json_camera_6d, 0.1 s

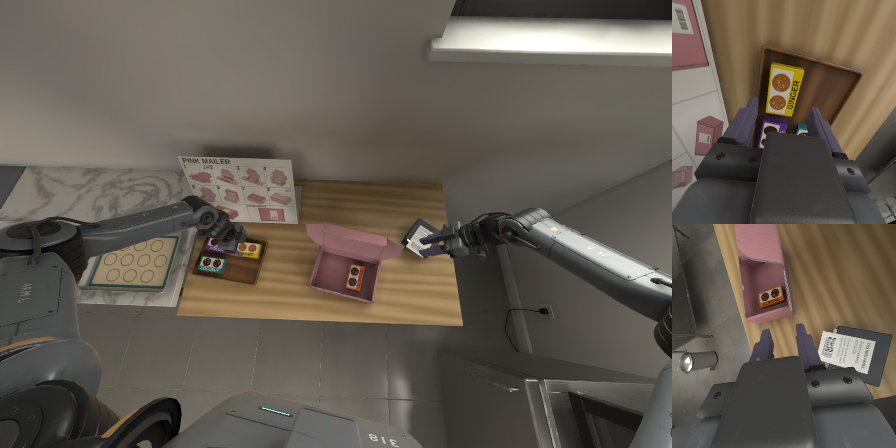R 286 74 753, -67 30 68, 24 -78 58, 35. L -367 79 903, 0 37 93, -12 92 -36, 70. Base. Head 12 69. Camera 974, 0 -36 -93
{"right": {"position": [0.286, 0.074, 0.753], "rotation": [-0.699, -0.554, -0.452, 0.242, -0.778, 0.579], "gripper": 0.035}, "left": {"position": [-0.367, 0.079, 0.903], "rotation": [0.993, 0.113, -0.045, -0.122, 0.924, -0.364], "gripper": 0.070}, "base": [0.000, 0.000, 0.000], "head": [0.208, 1.199]}

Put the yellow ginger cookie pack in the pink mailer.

{"right": {"position": [0.287, 0.074, 0.753], "rotation": [-0.699, -0.554, -0.452, 0.242, -0.778, 0.579], "gripper": 0.035}, "left": {"position": [-0.369, 0.090, 0.932], "rotation": [0.992, 0.119, -0.043, -0.127, 0.924, -0.361], "gripper": 0.070}, "base": [0.000, 0.000, 0.000], "head": [0.211, 1.199]}
